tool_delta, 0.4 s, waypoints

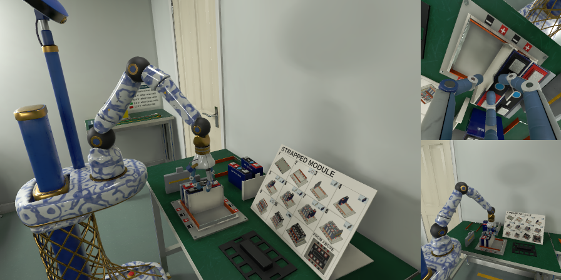R -51 543 961, 0 100 -2, -45 1 89, 32, tips 0 -24 146, 20 12 147, -20 12 146. Base. Camera 665, -2 34 94, 100 6 0

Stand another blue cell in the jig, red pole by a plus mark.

R481504463500500508530t500483500i515508500m485508500 B500500500
